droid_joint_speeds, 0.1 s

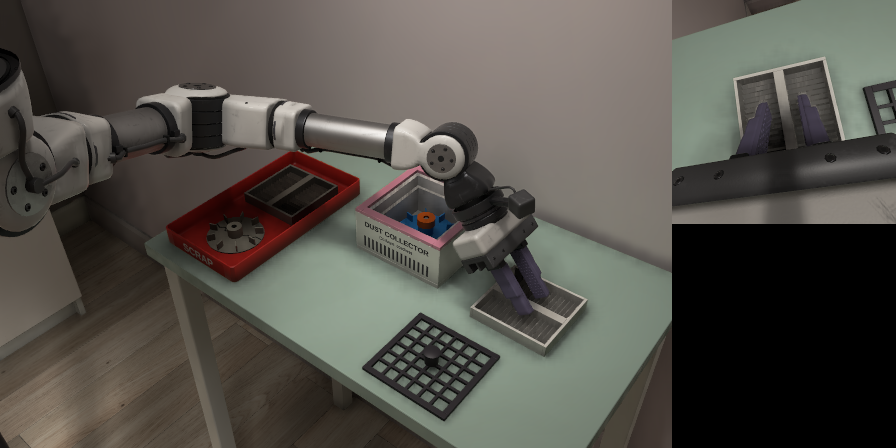R joints -33 72 91 95 93 54 24, 763 -290 30, 9 -63 -77, -99 -15 0, 32. Torso joints 619. Base. Camera 169 -662 674, 48 63 -61, 78 -63 -5

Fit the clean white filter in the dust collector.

[0.00, 0.00, 0.00, 0.00, 0.00, 0.00, 0.00, 0.71, 0.000, 0.000, 0.000, 0.00]
